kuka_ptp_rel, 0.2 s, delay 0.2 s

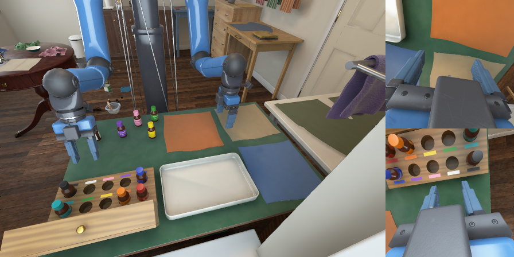R joints 6 17 96 2 -93 -5, 605 -263 127, 35 0 -94, 0 -100 0, 46. L joints 4 13 102 0 -115 -94, 498 244 112, 0 0 -100, -100 0 0, 94. Torso joints 675. Base. Camera 1023 -44 569, -71 21 -67, 25 97 3

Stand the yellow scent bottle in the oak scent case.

R: PTP_REL {A1 -4.81, A2 -4.18, A3 5.54, A4 -2.01, A5 -1.20, A6 4.78}
